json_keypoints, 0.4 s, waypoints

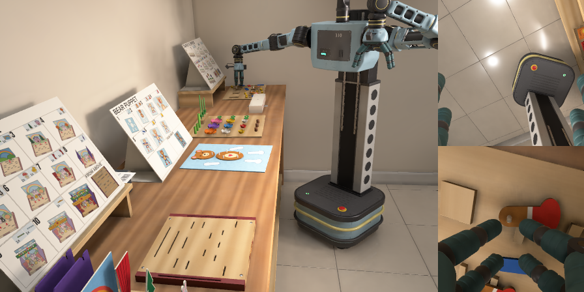R 107 -756 833, 17 16 -97, -52 -82 -23, 14, tips 19 -15 131, 19 15 131, -19 15 131, -19 -15 131. L 342 354 1086, 0 0 -100, 24 -97 0, 112, tips 19 66 131, 19 -66 131, -19 -66 131, -19 66 131. Base. Camera 1651 1135 1343, -54 -76 -37, -80 60 -7
{"right": {"points": [86.3, -775.4, 949.3, 115.8, -741.6, 836.7, 98.1, -769.7, 828.8], "thumb": [18.6, -15.4, 131.2], "index": [18.6, 14.9, 131.4], "middle": [-18.6, 14.8, 130.8], "ring": [-18.6, -15.0, 131.2]}, "left": {"points": [341.4, 354.3, 1206.4, 358.0, 290.5, 1086.4, 325.7, 418.2, 1086.4], "thumb": [18.5, 66.1, 131.0], "index": [18.6, -66.1, 131.1], "middle": [-18.6, -66.1, 131.1], "ring": [-18.6, 66.1, 131.0]}, "base": [0.0, 0.0, 0.000]}

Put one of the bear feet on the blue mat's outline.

{"right": {"points": [89.0, -770.9, 932.9, 120.0, -738.5, 820.3, 101.5, -766.8, 812.4], "thumb": [18.6, -15.7, 131.2], "index": [18.6, 15.7, 131.5], "middle": [-18.6, 14.3, 130.7], "ring": [-18.6, -15.1, 131.2]}, "left": {"points": [341.3, 354.1, 1206.5, 357.9, 290.3, 1086.5, 325.7, 417.9, 1086.4]}}
